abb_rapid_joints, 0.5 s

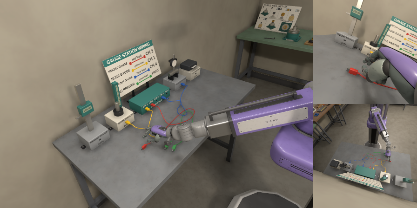R joints -35 71 75 -68 -24 97, 663 362 892, 42 28 -86, 91 -10 41, 15, tips 19 56 114, 21 85 123, 4 88 123, -8 25 75, -19 28 73. Torso joints 700. Base. Camera 63 926 1720, 56 -59 -58, -76 -65 -6
MoveAbsJ [-35.1,70.7,75.0,-68.2,-23.6,97.4], vmax, fine, tool0;
g_MoveTo 15.0;
Set_thumb [18.8,56.3,113.9];
Set_index [21.3,84.9,123.2];
Set_middle [4.1,87.5,123.1];
Set_ring [-8.0,25.5,74.7];
Set_little [-18.8,28.3,73.1];
Set_torso [699.6];
Set_base [0.0,0.0,0.0];

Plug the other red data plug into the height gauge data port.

MoveAbsJ [-36.5,68.2,94.9,-73.8,-23.6,103.9], vmax, fine, tool0;
g_MoveTo 14.9;
Set_thumb [18.7,56.5,113.7];
Set_index [21.3,85.2,123.2];
Set_middle [4.2,88.0,123.0];
Set_ring [-8.0,25.9,76.7];
Set_little [-16.2,28.8,72.3];
